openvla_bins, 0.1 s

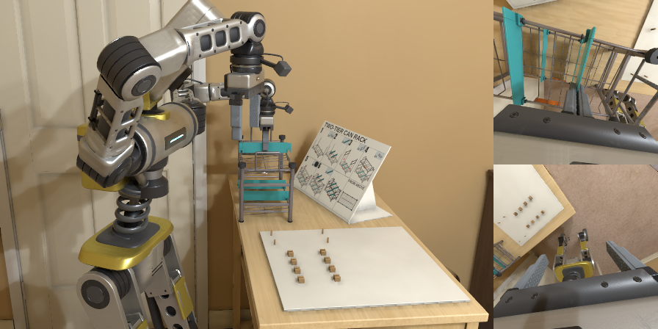R -2 -79 1106, -1 95 31, -31 29 -91, 110. L 66 -64 1840, -1 95 31, 3 31 -95, 2. Base. Camera 742, 1 -95 -31

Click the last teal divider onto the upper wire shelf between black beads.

128 128 128 128 128 128 255 128 135 129 128 128 128 1 128 128 128
